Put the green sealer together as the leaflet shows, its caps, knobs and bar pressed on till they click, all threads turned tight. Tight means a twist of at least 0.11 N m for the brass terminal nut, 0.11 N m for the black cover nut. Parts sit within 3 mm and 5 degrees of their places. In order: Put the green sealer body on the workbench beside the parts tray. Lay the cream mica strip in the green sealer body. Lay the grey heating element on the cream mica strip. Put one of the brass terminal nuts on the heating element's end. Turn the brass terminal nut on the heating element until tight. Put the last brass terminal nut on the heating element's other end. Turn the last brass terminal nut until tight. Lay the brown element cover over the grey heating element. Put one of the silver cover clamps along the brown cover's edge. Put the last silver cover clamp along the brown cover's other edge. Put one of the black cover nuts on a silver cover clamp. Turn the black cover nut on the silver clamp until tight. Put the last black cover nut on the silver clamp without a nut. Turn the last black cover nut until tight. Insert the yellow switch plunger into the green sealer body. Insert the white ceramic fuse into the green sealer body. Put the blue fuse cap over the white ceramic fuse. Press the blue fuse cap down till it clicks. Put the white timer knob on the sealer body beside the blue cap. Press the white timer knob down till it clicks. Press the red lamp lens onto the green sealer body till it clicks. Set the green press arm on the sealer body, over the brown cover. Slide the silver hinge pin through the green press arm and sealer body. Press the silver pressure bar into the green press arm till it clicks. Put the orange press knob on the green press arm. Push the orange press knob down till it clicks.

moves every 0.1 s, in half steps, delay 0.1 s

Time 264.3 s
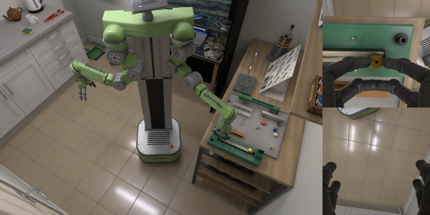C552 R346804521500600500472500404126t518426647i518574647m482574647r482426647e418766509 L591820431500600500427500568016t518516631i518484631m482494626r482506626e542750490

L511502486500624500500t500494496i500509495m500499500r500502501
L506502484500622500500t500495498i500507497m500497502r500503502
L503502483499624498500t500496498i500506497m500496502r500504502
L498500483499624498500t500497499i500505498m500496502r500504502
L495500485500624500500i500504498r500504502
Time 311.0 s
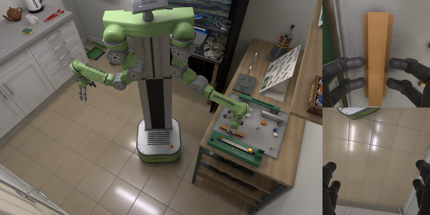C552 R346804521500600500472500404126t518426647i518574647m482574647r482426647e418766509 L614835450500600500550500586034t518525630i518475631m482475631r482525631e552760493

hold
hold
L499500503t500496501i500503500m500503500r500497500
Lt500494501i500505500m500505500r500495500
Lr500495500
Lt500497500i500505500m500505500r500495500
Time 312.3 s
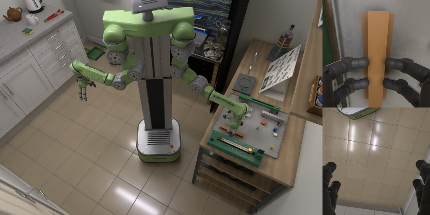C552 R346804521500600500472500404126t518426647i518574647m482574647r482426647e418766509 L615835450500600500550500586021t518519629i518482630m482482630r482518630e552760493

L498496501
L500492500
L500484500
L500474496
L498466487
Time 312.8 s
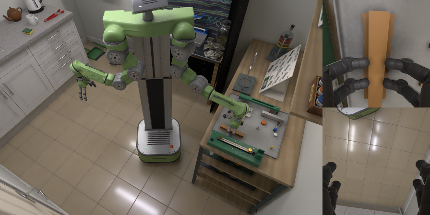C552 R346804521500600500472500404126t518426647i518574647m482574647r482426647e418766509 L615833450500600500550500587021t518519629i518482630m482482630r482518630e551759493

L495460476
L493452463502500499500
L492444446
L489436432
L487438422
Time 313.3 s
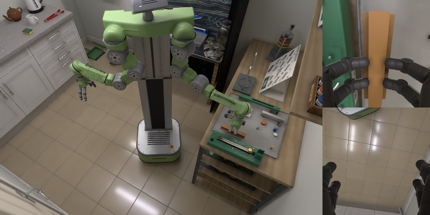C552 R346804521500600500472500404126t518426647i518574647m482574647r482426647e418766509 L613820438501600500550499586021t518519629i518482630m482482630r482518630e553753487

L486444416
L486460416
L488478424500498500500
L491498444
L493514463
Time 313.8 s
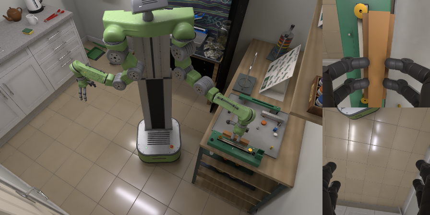C552 R346804520500600500472500404126t518426647i518574647m482574647r482426647e418766509 L610811419501600501550499587021t518519629i518482630m482482630r482518630e558746474

L496524482
L497526495
L499522503
L499514503
hold
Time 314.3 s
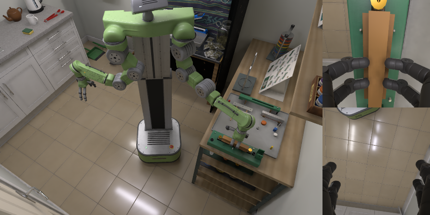C552 R346804521500600500472500404126t518426647i518574647m482574647r482426647e418766509 L610817416500600501550499587021t518519629i518482630m482482630r482518630e558747473

hold
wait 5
L499498503
L499498503500498500500
L499502503
L499508503500498500500
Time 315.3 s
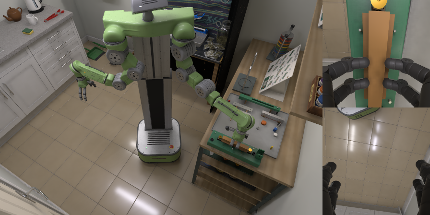C552 R346804521500600500472500404126t518426647i518574647m482574647r482426647e418766509 L609818416501600501549499587021t518519629i518482630m482482630r482518630e558748473

L501512502
L501516502
L499518503
L499518503
L499514503
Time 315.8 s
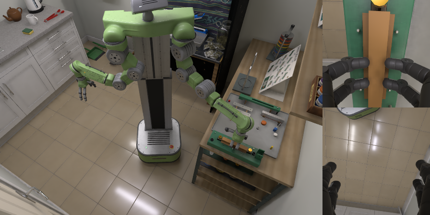C552 R346804520500600500472500404126t518426647i518574647m482574647r482426647e418766509 L610822416500600501548499588021t518519629i518482630m482482630r482518630e559749472

L499510503
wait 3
Lt500501500r500498499
Lt500502501i500498500m500499500r500501500
Lt500504501i500495501m500496501r500504500
Li500494501m500494501r500505501
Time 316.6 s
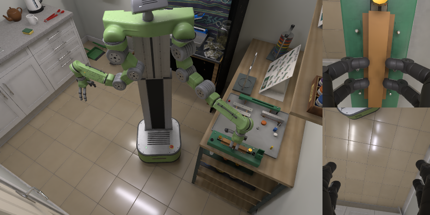C552 R346804521500600500472500404126t518426647i518574647m482574647r482426647e418766509 L610824416501600501548499588026t518522630i518480630m482480630r482520630e559750472

hold
hold
Lm500499500r500501500
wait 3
L501492502
L500484504t500501500r500501500
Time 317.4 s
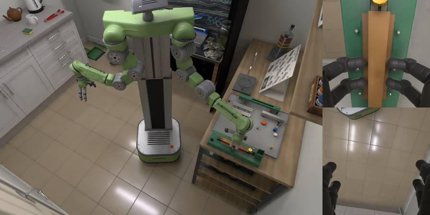C552 R346804521500600500472500404126t518426647i518574647m482574647r482426647e418766509 L610823416501600501548499588031t518523630i518477631m482476631r482523631e559750472

L502478514
L507476528i500498500m500499500r500501500
L514480551t500501500r500501500
L520490573t500502500i500498500m500498500r500502500
L526504594m500498500
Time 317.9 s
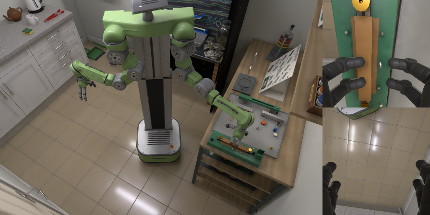C552 R346804521500600500472500404126t518426647i518574647m482574647r482426647e418766509 L613819428501600500548499588035t518525630i518475631m482475631r482525631e557750479

L530510608t500502500i500498500m500498500r500502500
L532518618500502500500m500498500r500502500
L534520621t500502500i500498500m500498500
L534522621
L534522621
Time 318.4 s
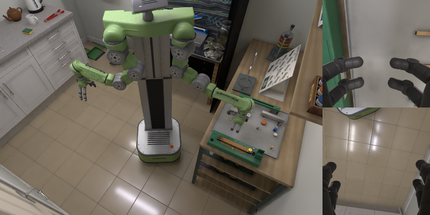C552 R346804521500600500472500404126t518426647i518574647m482574647r482426647e418766509 L621823455500600500549500587039t518528630i518473631m482473631r482527631e554755494

L534522621
L534522621500502500500
L533520615
L530520608
L526516592
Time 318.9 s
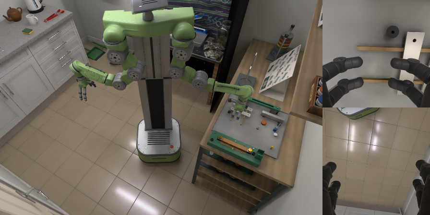C552 R346804521500600500472500404126t518426647i518574647m482574647r482426647e418766509 L630829488500600499550501587040t518528630i518472631m482472631r482527631e555759504

L520512573
L513508549
L509504527502502499500
L503502512
hold
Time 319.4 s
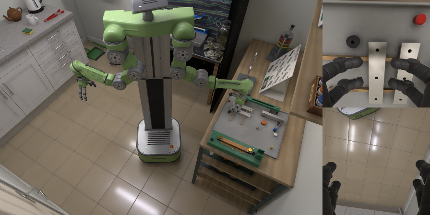C552 R346804521500600500472500404126t518426647i518574647m482574647r482426647e418766509 L632831497500600499551501586040t518528630i518472631m482472631r482527631e557759507

hold
hold
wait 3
L499500498
hold
hold
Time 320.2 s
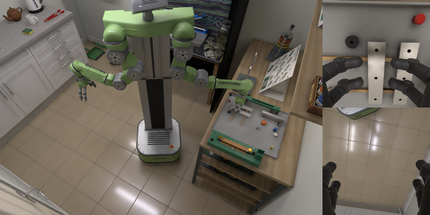C552 R346804521500600500472500404126t518426647i518574647m482574647r482426647e418766509 L632831497500600500551500586040t518528630i518472631m482472631r482527631e557760507

hold
L498502501
L498508501
L498516501
L500520500
L499522498
L499520498
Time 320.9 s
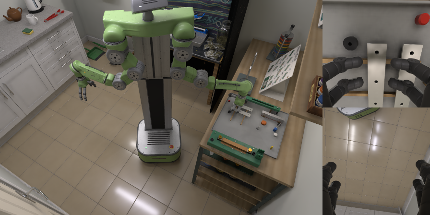C552 R346804521500600500472500404126t518426647i518574647m482574647r482426647e418766509 L632835497500600500551500586040t518528630i518472631m482472631r482527631e557761507

L498516501
L498510501
hold
hold
Lt500496501i500503500m500503500r500497500
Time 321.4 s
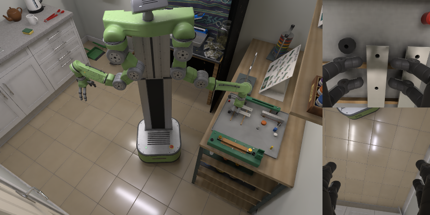C552 R346804521500600500472500404126t518426647i518574647m482574647r482426647e418766509 L632838497500600500551500586040t518528630i518472631m482472631r482527631e557762507

Lt500494501i500505500m500505500r500495500
Lt500494500i500505500m500505500r500495500
Li500505500m500505500r500495500
Li500505500m500505500r500495500
Lt500498500i500501500m500505500r500495500
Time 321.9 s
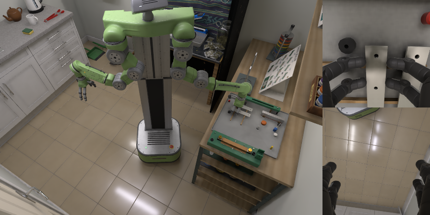C552 R346804521500600500472500404126t518426647i518574647m482574647r482426647e418766509 L632838497500600500551500586028t518522631i518478631m482478631r482522631e557762507

Lt500500498i500506497m500505497r500494497
hold
Lt500500499i500505498
Lm500505498
Li500505498r500493497
Lt500498499m500506498
Lt500497499i500506497m500507497r500492496
Li500507497m500508497r500491496
Lt500496499i500508497r500490496
L500498500t500496498i500509496m500510496r500489495
L500490500t500495498i500510496r500488495
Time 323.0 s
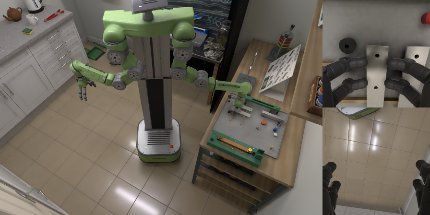C552 R346804521500600500472500404126t518426647i518574647m482574647r482426647e418766509 L632838497500600500551500586026t518522630i518480630m482479630r482521630e557762507

L499482498i500511495m500511495r500487494
L496472491t500494497m500512494
L490468480501498502500i500512494m500513494r500486493
L482466458t500493497i500513494r500485493
L472468433502500504500t500492496i500514493m500514493r500484492
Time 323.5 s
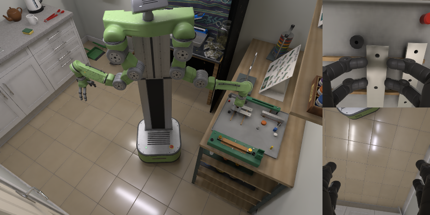C552 R346804521500600500472500404126t518426647i518574647m482574647r482426647e418766509 L630831492499600500550500587026t518522630i518480630m482480630r482521631e556759505

L463470409503500505500m500515492r500483491
L458470394503500507500t500491496i500515492m500516492
L451470384503500507500i500516491m500517491r500482490
L451466379503500507500
L449466376503500507500t500490495i500518491m500518490r500480489
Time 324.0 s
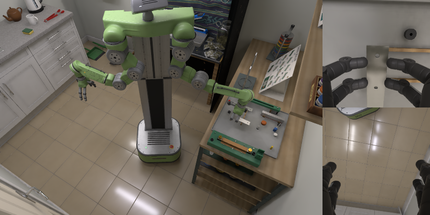C552 R346804521500600500472500404126t518426647i518574647m482574647r482426647e418766509 L618822462494600504550499587026t518522630i518480630m482480630r482521631e554754496

L449468376502500508500
L449468376501500506500t500489494i500519490m500520489r500479488
L450468378501500506500t501488494i500520489r500478488
L451470379502498508500t501487493i500520488m500521488r500477487
L454472387502498508500
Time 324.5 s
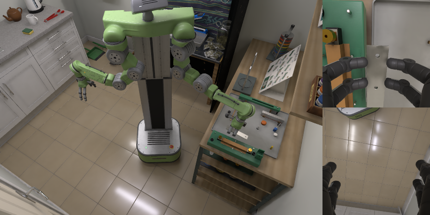C552 R346804521500600500472500404126t518426647i518574647m482574647r482426647e418766509 L606816433489599507550499587026t519522630i518480630m482480630r482521631e557746481

L460482399501500506500i500522487m500522487r500476486
L466494416502500504500
L475506443
L484512468498500501500
L493516486
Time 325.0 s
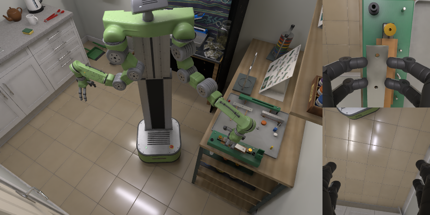C552 R346804520500600500472500404126t518426647i518574647m482574647r482426647e418766509 L599815414486599509549499587026t519522630i518480630m482480630r482521630e560741467

L498512496498500501500
hold
hold
hold
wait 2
L500498504
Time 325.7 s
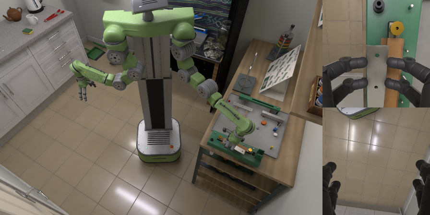C552 R346804521500600500472500404126t518426647i518574647m482574647r482426647e418766509 L599817413485599508549500587026t519522630i518480630m482480630r482521630e560742467

hold
hold
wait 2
L498500501
L498504501
L499508503
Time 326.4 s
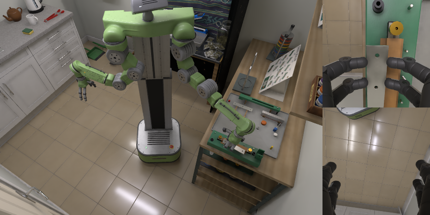C552 R346804521500600500472500404126t518426647i518574647m482574647r482426647e418766509 L599818413485599508549500587026t519522630i518480630m482480630r482521630e560742467

L501512502
L501516502
L500514500
L499510503t499486492i501522487r501476486
hold
